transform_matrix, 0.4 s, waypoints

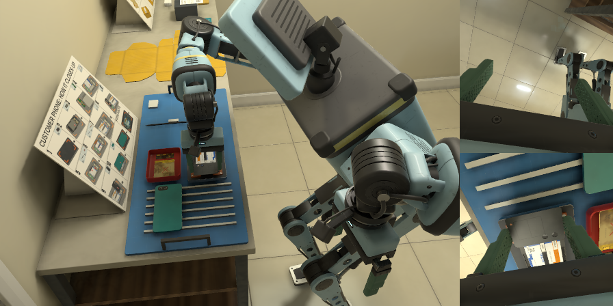R 442 -60 878, 0 0 -100, 98 -18 0, 69. L 279 426 1066, 0 0 -100, 0 -100 0, 110. Base. Camera 557 737 1662, -17 -72 -68, -96 27 -4
right matrix: 0.181 0.984 0.002 0.442 0.984 -0.181 0.003 -0.060 0.003 0.001 -1.000 0.878; gripper: 0.069
left matrix: 1.000 -0.001 -0.001 0.279 -0.001 -1.000 -0.001 0.426 -0.001 0.001 -1.000 1.066; gripper: 0.110
base: 0.000 0.000 0.000

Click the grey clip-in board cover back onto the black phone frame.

right matrix: 0.181 0.983 -0.001 0.425 0.983 -0.181 0.001 -0.150 0.001 -0.001 -1.000 0.880; gripper: 0.055
left matrix: 1.000 0.000 0.000 0.279 0.000 -1.000 0.001 0.425 0.000 -0.001 -1.000 1.067
